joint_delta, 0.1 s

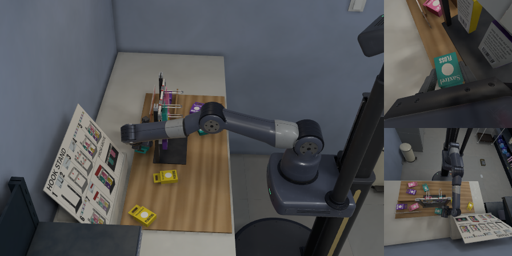R joints 4 85 20 -40 85 -74, 706 -182 47, -14 -63 -77, -98 21 1, 55. Torso joints 554. Base. Camera 498 1147 1277, 0 -76 -65, -100 -2 3

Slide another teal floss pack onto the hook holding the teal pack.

R496458505502501497498 B500500500
